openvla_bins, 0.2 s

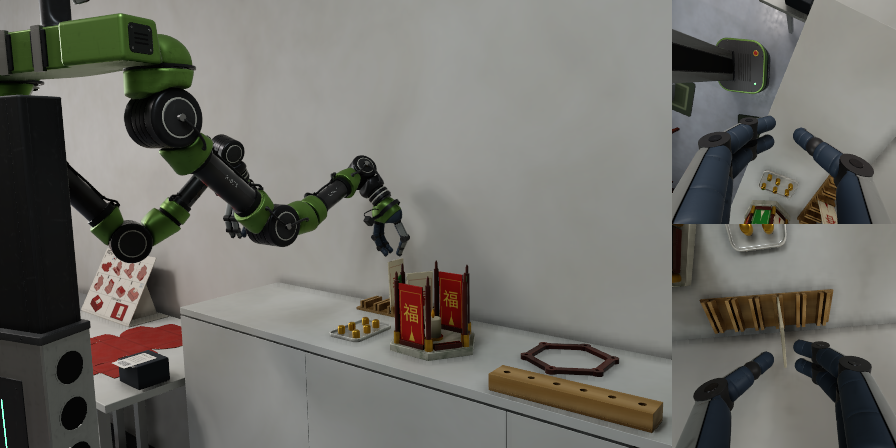R 160 72 1773, 18 93 32, -75 -8 66, 22, tips 0 -20 146, 12 19 147, -12 19 147. L -268 22 1775, -3 100 6, 43 -5 90, 19, tips 0 19 145, 12 -18 147, -12 -18 146. Base. Camera 509, -3 -99 -14

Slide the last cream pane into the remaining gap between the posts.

131 145 133 129 128 130 43 128 128 128 128 128 128 128 128 128 128 128 128 128 128 128 39 128 128 128 128 128 128 128 128 128 128 128 128
